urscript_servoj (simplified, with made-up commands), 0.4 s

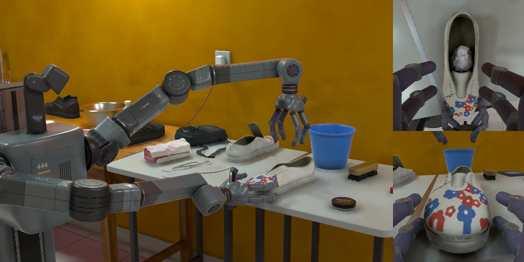R joints 84 -23 -99 66 125 6 54, 485 610 884, 7 100 -7, 100 -7 0, 117, tips 22 -68 176, 22 69 176, -22 68 176, -22 -68 176. L joints -24 130 -22 38 -30 94 -61, 499 797 1022, 0 0 -100, 98 -20 0, 71, tips 22 45 175, 22 -45 176, -22 -45 176, -22 45 176. Torso joints 437. Camera 1540 -951 1545, -63 74 -23, 76 65 -2
right: servoj([1.4631, -0.4097, -1.7363, 1.1449, 2.1759, 0.1084, 0.9339])
right: rq_move(57)
right: set_thumb([0.022, -0.068, 0.176])
right: set_index([0.022, 0.069, 0.176])
right: set_middle([-0.022, 0.068, 0.176])
right: set_ring([-0.022, -0.068, 0.176])
left: servoj([-0.4191, 2.2625, -0.3854, 0.6591, -0.5206, 1.6358, -1.0605])
left: rq_move(135)
left: set_thumb([0.022, 0.045, 0.175])
left: set_index([0.022, -0.045, 0.176])
left: set_middle([-0.022, -0.045, 0.176])
left: set_ring([-0.022, 0.045, 0.176])
set_torso([0.437])

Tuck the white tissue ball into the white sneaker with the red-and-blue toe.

right: servoj([1.4636, -0.4121, -1.7375, 1.1421, 2.1770, 0.1086, 0.9342])
right: set_thumb([0.022, -0.070, 0.176])
right: set_middle([-0.022, 0.070, 0.176])
right: set_ring([-0.022, -0.069, 0.176])
left: servoj([-0.2765, 2.3066, -0.4259, 0.7598, -0.5673, 1.6677, -1.0219])
left: set_middle([-0.022, -0.046, 0.176])
